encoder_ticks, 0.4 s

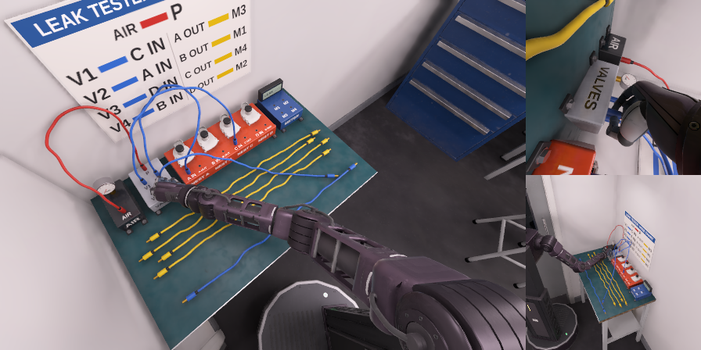R joints 9 31 9 61 -40 -7 5, 518 -543 856, 36 -83 -43, 93 32 17, 0, tips 11 31 88, 16 49 91, 5 36 54, -8 34 49, -16 31 46. Torso joints 747. Base. Camera 270 -212 1525, -7 -44 -89, -100 8 4
2148,2406,2152,2744,1588,1970,2110,0,11,31,88,16,49,91,5,36,54,-8,34,49,-16,31,46,747,0,0,2048

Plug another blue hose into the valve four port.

2149,2404,2155,2737,1584,1974,2109,0,15,22,91,15,52,91,5,36,62,-8,34,57,-17,32,48,746,0,0,2048
